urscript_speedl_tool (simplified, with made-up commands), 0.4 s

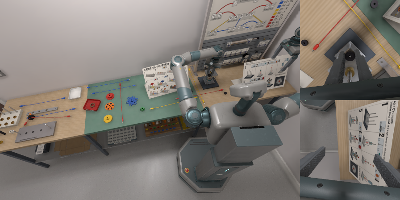R 902 846 880, 0 100 0, -2 0 100, 128. L 461 1037 979, 0 100 0, -90 0 44, 26. Base. Camera 1192, -7 82 57, 100 8 0

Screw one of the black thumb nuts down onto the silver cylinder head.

right: speedl(in_tool([0.000, 0.000, 0.000, 0.00, 0.00, 0.00]), a=5)
right: rq_move(1)
left: speedl(in_tool([0.000, 0.000, 0.000, 0.00, 0.00, -0.01]), a=5)
left: rq_move(174)
set_base([0.000, 0.000, 0.000])
